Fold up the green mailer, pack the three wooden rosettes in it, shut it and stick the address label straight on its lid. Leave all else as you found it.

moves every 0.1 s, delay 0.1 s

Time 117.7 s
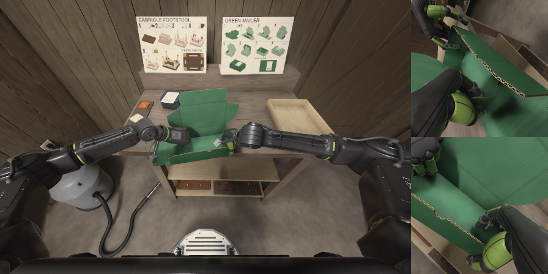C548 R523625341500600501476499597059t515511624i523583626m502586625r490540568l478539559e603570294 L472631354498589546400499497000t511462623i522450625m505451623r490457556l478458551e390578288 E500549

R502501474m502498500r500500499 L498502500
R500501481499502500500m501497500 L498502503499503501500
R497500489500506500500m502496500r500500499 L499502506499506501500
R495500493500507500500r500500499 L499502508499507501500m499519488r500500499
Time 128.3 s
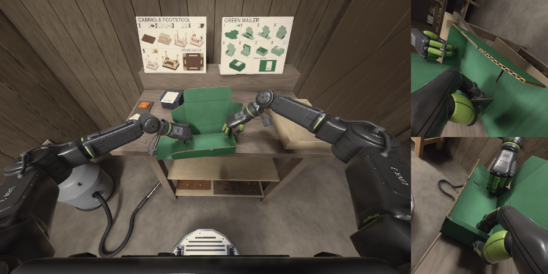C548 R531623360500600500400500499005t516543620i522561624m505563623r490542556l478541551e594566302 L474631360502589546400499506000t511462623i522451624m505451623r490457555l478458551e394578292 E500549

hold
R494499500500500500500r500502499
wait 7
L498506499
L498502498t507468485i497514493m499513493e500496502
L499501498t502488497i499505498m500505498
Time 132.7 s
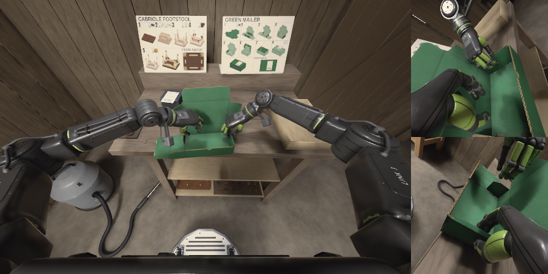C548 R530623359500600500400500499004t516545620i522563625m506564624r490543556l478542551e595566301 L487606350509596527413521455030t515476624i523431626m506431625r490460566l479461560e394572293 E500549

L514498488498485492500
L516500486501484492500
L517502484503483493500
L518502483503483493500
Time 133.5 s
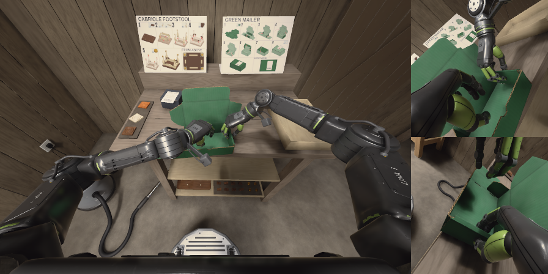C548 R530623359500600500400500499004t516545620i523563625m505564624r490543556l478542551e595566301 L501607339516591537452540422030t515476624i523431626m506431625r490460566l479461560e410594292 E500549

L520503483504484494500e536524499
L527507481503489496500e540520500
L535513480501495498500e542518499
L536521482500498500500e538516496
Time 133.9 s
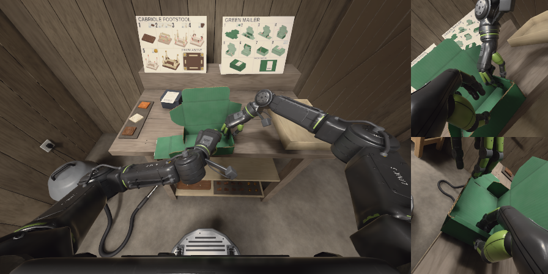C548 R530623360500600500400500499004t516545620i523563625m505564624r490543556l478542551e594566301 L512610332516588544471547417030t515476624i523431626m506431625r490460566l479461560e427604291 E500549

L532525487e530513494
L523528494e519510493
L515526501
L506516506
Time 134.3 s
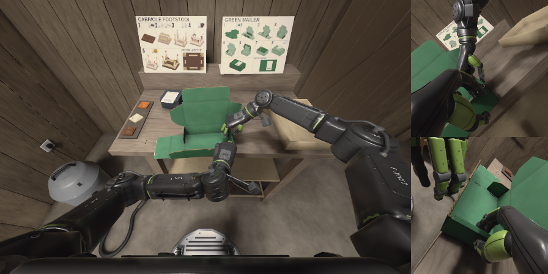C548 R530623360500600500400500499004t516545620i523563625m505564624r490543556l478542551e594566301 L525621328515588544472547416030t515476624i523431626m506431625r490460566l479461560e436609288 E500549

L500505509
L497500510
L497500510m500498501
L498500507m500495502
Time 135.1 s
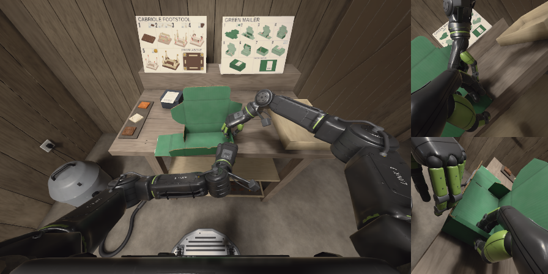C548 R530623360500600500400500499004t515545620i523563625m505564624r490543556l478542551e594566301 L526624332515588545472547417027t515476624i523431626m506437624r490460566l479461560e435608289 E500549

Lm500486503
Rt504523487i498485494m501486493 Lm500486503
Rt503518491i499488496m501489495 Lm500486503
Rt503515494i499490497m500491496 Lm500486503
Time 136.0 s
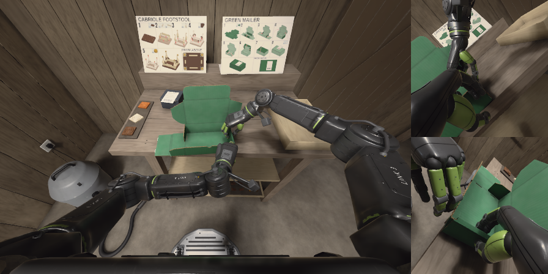C548 R530623361500600500400500499005t512543621i523562625m505563624r490543556l478542551e594566302 L526624332515588545472547417031t515476624i523431626m507430626r490460566l479461560e435608289 E500549

hold
Rt507513494i499493498 Lm500490501
L498499504
Rt507513495m500494498 L498499505
Rt508513495 L498499506
L497499506
Rt508515494i499493498m500494498 L497498505m499490502
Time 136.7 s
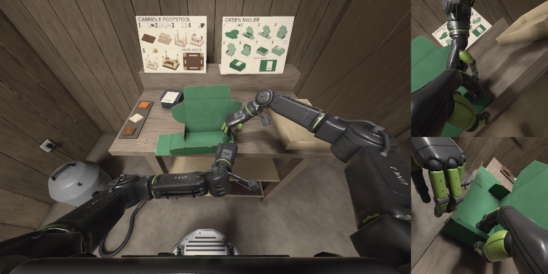C548 R530623361500600500400500499005t514542622i523562625m506563624r490543556l478542551e594566302 L526624333515588545472547416031t515476624i523431626m507430625r490460566l479461560e435608289 E500549

L497498505
L498499505
L498499505
hold
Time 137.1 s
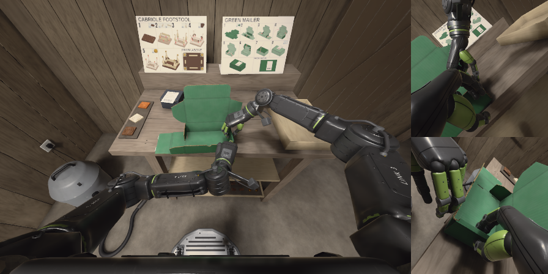C548 R530623361500600501400500499005t514542622i523562625m506563624r490543556l478542551e594566302 L526624333515588545472547417031t515476624i523431626m506431625r490460566l479461560e435608289 E500549

Lm500490502
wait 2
Rt508512495i499494498m500495498
Rt508511496i500495499m500496499 L498499504
Rt507510496m500497499 L498499505
Rt505509496i500496499 L498498505
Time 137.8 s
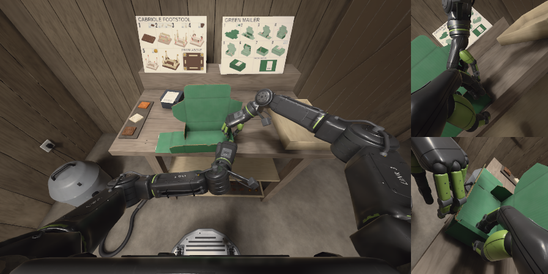C548 R530623360500600500400500499006t517542622i524562625m506563624r490543556l478542551e594566302 L526625334515588545472547416031t515476624i523431626m506429626r490460566l479461560e435608289 E500549

Rt504509497 L498498504
Rm500498499 Lm500492501
hold
Rt503509496 Lm500493501
Ri499497499
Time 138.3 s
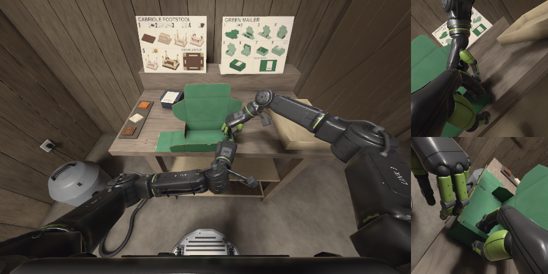C548 R530623360500600500400500499006t516542622i523562625m506563624r490543556l478542551e594566302 L526624335515588545472547416031t515476624i523431626m506429626r490460566l479461560e435608289 E500549

Lm500494501
Rm500498500
hold
Rt503507498 L498498502
Rt502506498m500499499 Lm501495501
Rt502505499i500497500 L498498503
Ri500498500m500499500
L499499502m500496501
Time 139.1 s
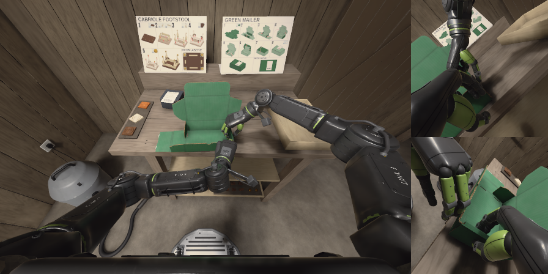C548 R530623360500600500400500499008t516541623i523563626m506564624r490543556l478542551e594566301 L525624335515588544472547416031t515476624i523431626m507429626r490460566l479461560e435608289 E500549

Rt502506498i500497499
L499498501
Rm500498499 Lm500497500
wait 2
Rt504517492i499493498m500494498r500499502l500500502 L491486498500501500500m499497501e491493506
Rt506530483i498486495m500487495 L482473496500502500500e483489508
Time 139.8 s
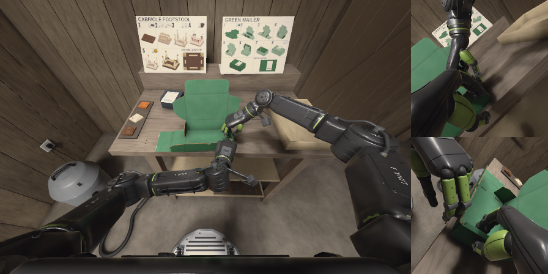C548 R530623360500600500400500499007t516541623i524563626m506564625r490543556l478542551e594566301 L525624335515588544472547416031t515476624i523431626m507430625r490460566l479461560e434607290 E500549

Rt507537476i497480492m499482492l500500501 L472466499500503500500e474485508
R500499499t506535477i497479492r500500499 L467465504500504500500t500502500i500498500m500500499e468482508
Rl500500499 L468472509499507502500m501501499e465478507
R501499498 L473481511498510504500e464476505
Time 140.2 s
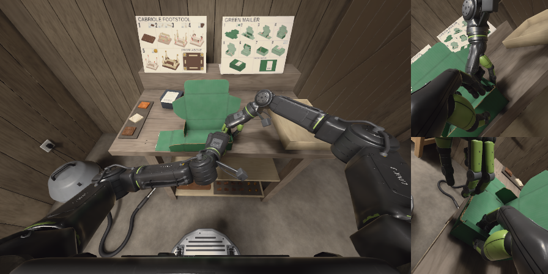C548 R530623360500600500400500499003t517545621i525562625m505563625r490542557l478541552e594566301 L513610337517588543467547418033t515477624i523430626m506428626r490460566l479461560e421599294 E500549

R501498494r500501499 L477489513498513505500m500501500e465474504
R502499488500502500500 L480495514497515506500
R503499485500503500500e513496492 L481497515497516507500
R503499484501502499500 L481496515497516507500
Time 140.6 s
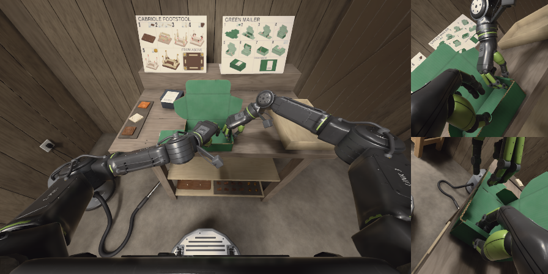C548 R531623356499600500400499500003t517545622i525562626m505562624r490543556l478541551e599565298 L504607342518592536447540425034t515478624i523429626m506429625r490460566l479461560e407587295 E500549

R503499485500502499500 L481497515497516506500
R502499485500502500500 L481497515497516506500
R502499485500502500500 L481497515497515507500
R503499485500502500500 L482497513497515507500
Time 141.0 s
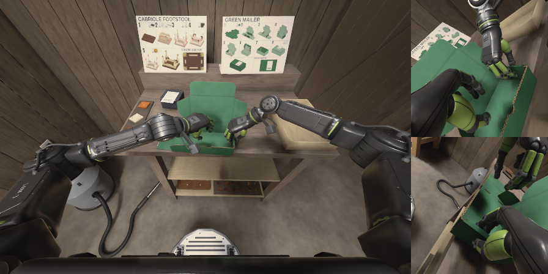C548 R532623350500600500400500504003t518544622i525562626m505561624r490543556l478541551e604564295 L496606349516595528427530439034t515478624i523429626m506429625r490460566l479461560e398575295 E500549

R503499485500502500500 L485498510499515507500
R502499486500502500500 L487499506502515507500
R501499491 L489501502505515508500
Ri495478491m500485493 L490502501506514508500
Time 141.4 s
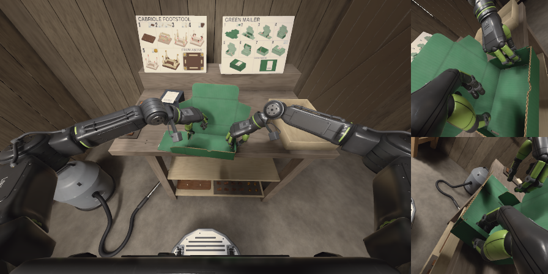C548 R533623344499600500400499507003t518544622i525562626m505561624r490543556l478541551e608564291 L489606354511596526412522458034t515478624i523429626m506429625r490460566l479461560e395568295 E500549

L490503501506514508500
L490503500506514509500
L490502500506514509500
L491502500506514508500
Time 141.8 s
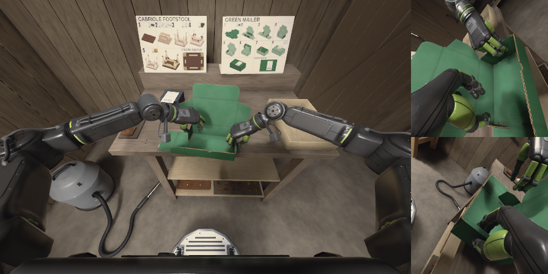C548 R534623344499600500400499507003t517545621i523563626m506562625r490543556l478541551e608564291 L485607355505594533403513479034t515478624i523429626m506429625r490460566l479461560e395565295 E500549

L490503500506514508500
R500499499 L491503500506513508500
L494501500504508505500
R500499499500501499500
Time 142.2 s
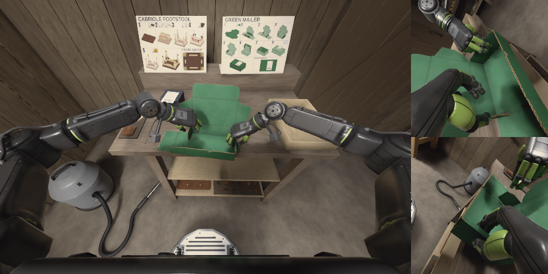C548 R534623344499600500400499507003t517545621i523563626m506562625r490543556l478541551e608564291 L481609355502591540400503499034t515478624i523429626m506429625r490460566l479461560e394565295 E500549

Rt504535477
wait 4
R499498499
hold
hold
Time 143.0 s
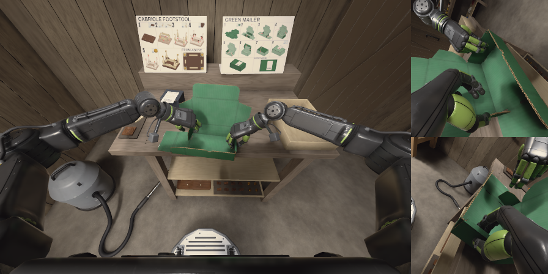C548 R533623344500600500400500508003t517545621i523563626m506562625r490543556l478541551e608564291 L480609356502591541400502500034t515478624i523429626m506429625r490460566l479461560e394564295 E500549

hold
L496507508500506501500
L493516517500512502500
L494525517500510501500e511509506
L497529513500505500500e511511505
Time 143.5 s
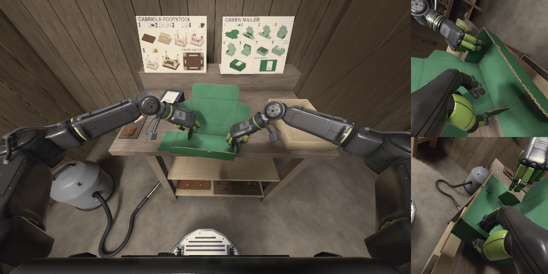C548 R533623344500600500400500508003t517545621i523563626m506562625r490543556l478541551e608564291 L479614361505591540401500511034t515478624i523429626m506429625r490460566l479461560e397567297 E500549

L499530508
L500527504
R500499498 L500521502
L500516500
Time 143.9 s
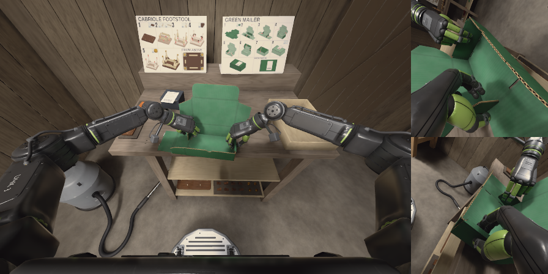C548 R533623344500600500400500507003t517545621i523563626m506562625r490543556l478541551e608564291 L479627364506592540401501513034t515478624i523429626m506429625r490460566l479461560e401573297 E500549

L500514499
L499515498500500501500
L499514498
hold
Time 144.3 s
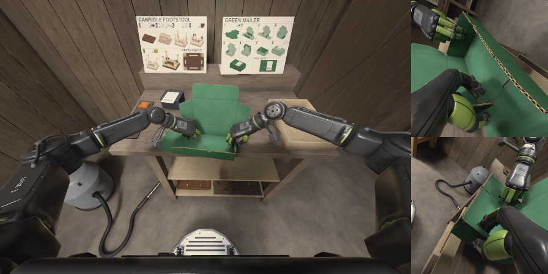C548 R534623345500600500400500508003t516545621i523563626m506562625r490543556l478541551e608564292 L479631365506591541401501513034t515478624i523430625m506429625r490460565l479461560e402576298 E500549

hold
hold
L498499500i501497501
L498494499t500495500i501503501m500505500
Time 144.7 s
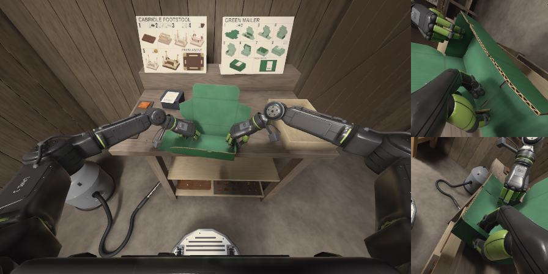C548 R533623345500600500400500508003t517545621i523563626m506562625r490543556l478541551e608564292 L479631365507591540401501514033t515478624i523430625m506429625r490460566l479461560e401575298 E500549

L499494499i501505500
Lt500495500i500507500m500505500
Rt504535476i498478491 Lt500495500i500507500m500505500
Lt501500500i500506500m500505500
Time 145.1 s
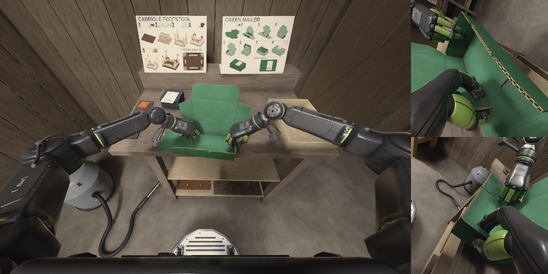C548 R533623344500600500400500508003t516545621i523563626m506562625r490543556l478541551e608564291 L479630364505591540401500513024t515473625i524435626m506434625r490460566l479461560e401575297 E500549

Lt500501500i500507500m500505500
Li500507500m500505500
Li500507500m500505500
Li500507499m500505500
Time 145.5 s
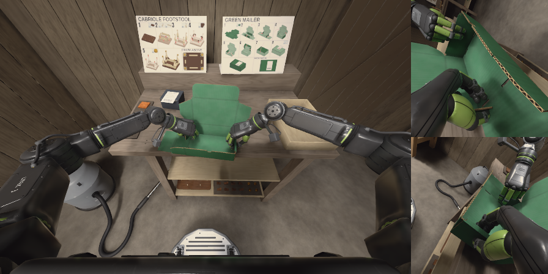C548 R533623344500600500400500508003t517545621i525562626m506562625r490543556l478541551e608564291 L479630364505591540401500513017t515474625i524444626m506441626r490460566l479461560e401575297 E500549

Lm500505500
Lm500505500
Lt500496500m500501500
Lt501485496i498506498m500505497r500499499l500500499
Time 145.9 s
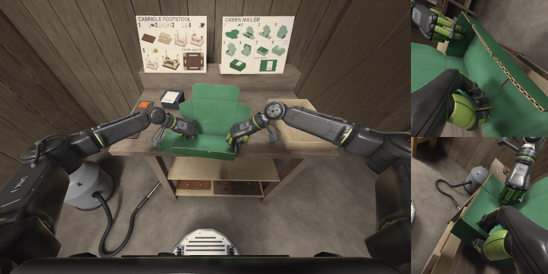C548 R533623344500600500400500508003t517545621i525562626m506562625r490543556l478541551e608564291 L479630364505591540401500513011t515474625i524449625m506447626r490460566l479461560e401575297 E500549

Lt503470490i496513495m499511493r500500497l500500497
Lt505459480i494518491m498517489r500500497
L500498499t506459478i495515491m499514491r500500497l501500497
Lt506458478i495514492m499513492r500500497
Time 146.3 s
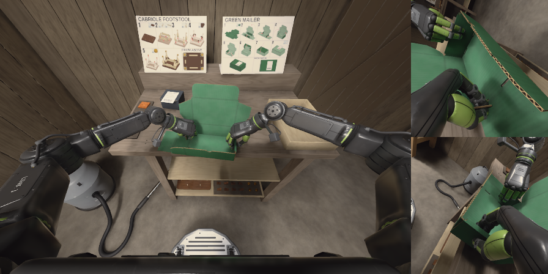C548 R533623344500600500400500508003t517545621i525562626m506562625r490543556l478541551e608564291 L479630364505591541401499514000t515468624i522457623m506453621r490458565l479461557e401574297 E500549

Lr500500497l501499498
Lr500500497l500500498
Lr500500497l500500498
Lr500500497l500500498
hold
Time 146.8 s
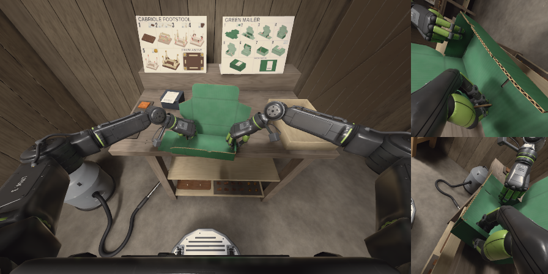C548 R533623344500600500400500508003t517545621i525563626m506562625r490543556l478541551e608564291 L479630364505591541401499514000t515467624i522457623m506453622r490456562l479461554e401574297 E500549

Li494516491m499514491r500500498l500499498
Rm500486494 Lr500499498
hold
Lr500500498l500499499
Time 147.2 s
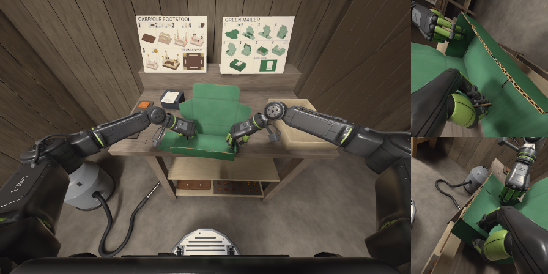C548 R533623344500600500400500508003t517545621i525563626m507562625r490543556l478541551e608564291 L479630364505591540401500514000t515466624i522456623m506453623r490455560l479460552e401575297 E500549

hold
hold
R500499499500499500500 Li494517490r500501498l500499500
R500499499500497500500 L498499496500498500500
R500499498500496499500 L497499493500496500500
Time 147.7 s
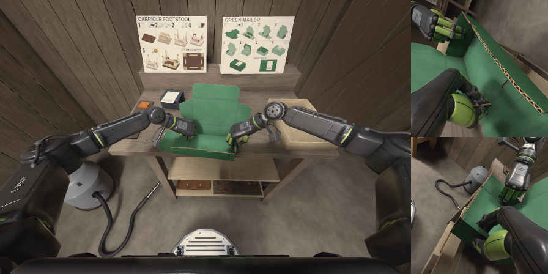C548 R533623344499600500400499507003t517545621i525563626m507562625r490543556l478541551e608564291 L479630364506591540401500513000t515466624i522456623m506453623r490456557l478458551e400575297 E500549

R499498498500495499500 L497499491500495500500
R500498499500495500500 L497499490500495500500
R500499499500495500500 L497499490500495500500
R500500499500495499500 L497499491500496500500
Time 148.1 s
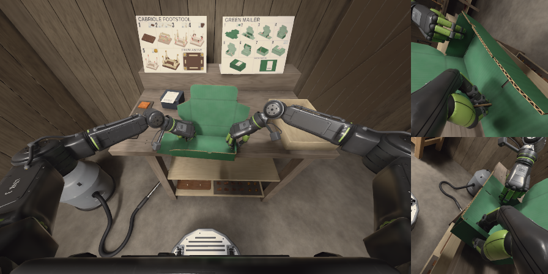C548 R534623344499600500400499501003t517545621i525563626m507562625r490543556l478541551e607565292 L478630360503591541400500507000t515466624i522456623m506453623r490456557l478458551e397574295 E500549

R500499499 L498503494500497500500
Rt502528483i496483493m499489495 L499507497
R500499499500502500500t500510496i499494499m500496499 L499511498
R499500499500503500500t500499500i500501500m500501500 L499515498e503503501
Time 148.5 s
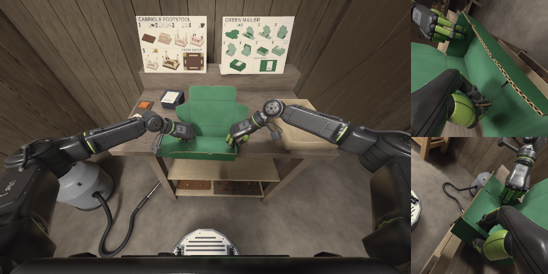C548 R533623345500600500400500498003t517545621i524563626m507562625r490543556l478541551e606565293 L477630359502591541400501503000t514467624i522457623m506453622r490456557l478458551e396574294 E500549

R498501499500504500500t500497500i501503500m500503500 Li495515491r500500499
R498501499499504500500t500496500i500504500m500504500 L498514499
R498501499499504500500
R498501500500504499500t500492501i500504500m500504500r500499501l500499501
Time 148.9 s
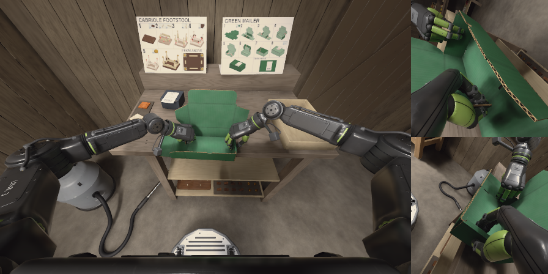C548 R533623345499600500400499504012t517540622i525568626m507567625r490543556l478541551e607565293 L477632359502591542400500503000t514467624i522457623m506453622r490456556l478458551e396574295 E500549

R499502500t499488501i499503499m500504499r500500503l501499504 L498509500
R499502500500501500500t498488502m499504500r500499504l501499503
R499503500t498493501m499502500l501498503
R500503500t499497501i499499499r500497504l501498503
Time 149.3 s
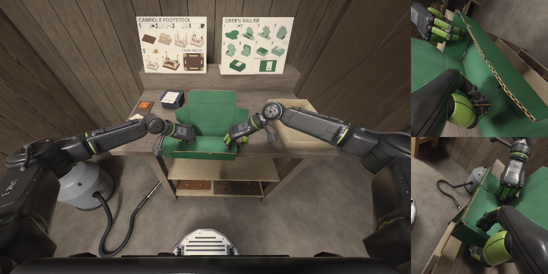C548 R532624345500600500400500507029t516528624i524571625m507572625r490542560l478540555e607565293 L477632359502590543400500503000t514467624i522457623m506453622r490456555l478458551e396574295 E500549

Rr500498504
Ri499498500m500499500r500498504
Ri500497500m500498500r500500503l500500502
Rr499500504
